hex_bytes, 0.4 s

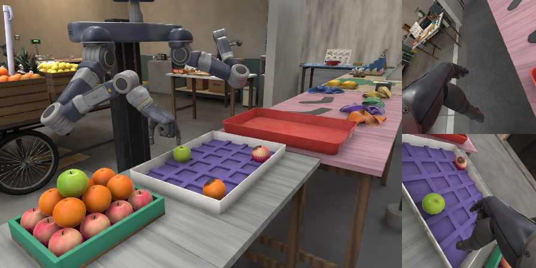R -129 331 928, 0 100 0, 99 0 -11, 54, tips 15 0 125, 15 94 126, 6 44 74, -10 40 66, -22 39 59. L 154 188 1732, 0 100 -1, -32 -1 -95, 96, tips 15 12 123, 21 -106 124, 4 -106 125, -13 -107 122, -28 -104 102. Base. Camera 1257, 0 31 95, 100 1 0

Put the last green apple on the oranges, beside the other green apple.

BF39C490E8047FE53070E8008008008008008008008008008008008008008008008067F9805800800800000800800800800800800800800800800800800800800800800800800
